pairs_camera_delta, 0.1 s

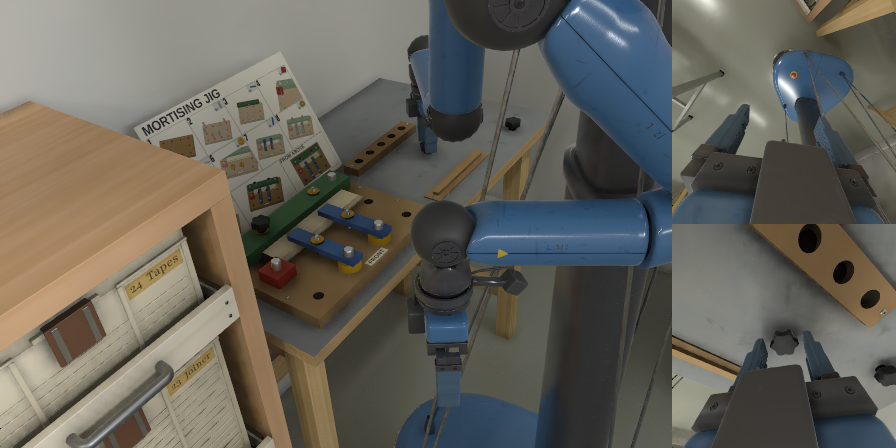R 221 -198 1549, 11 81 58, -14 -57 81, 52. L 146 191 862, 11 81 58, 6 -59 81, 94. Base. Camera 1596, -11 -81 -58

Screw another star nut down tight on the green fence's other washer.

R: position x=+1 y=+7 z=+5 | L: position x=+0 y=+0 z=+0 | base forward=+0 left=+0 turn_left=+0.0
